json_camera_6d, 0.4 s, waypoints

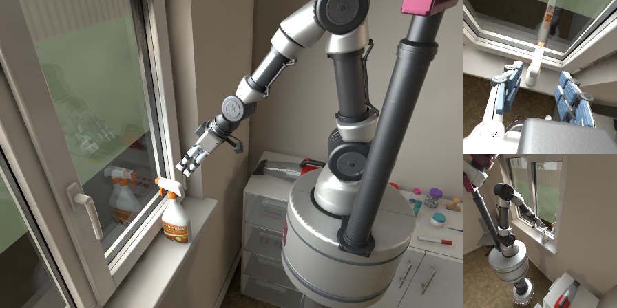R -126 22 980, -58 57 59, 30 -52 80, 64. Camera 1905, 0 -83 -55
{"arm": {"position": [-0.126, 0.022, 0.980], "rotation": [-0.760, -0.637, -0.130, 0.302, -0.523, 0.797], "gripper": 0.064}}

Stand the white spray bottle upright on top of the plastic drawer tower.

{"arm": {"position": [-0.151, 0.065, 0.996], "rotation": [-0.722, -0.687, -0.082, 0.395, -0.506, 0.766], "gripper": 0.064}}
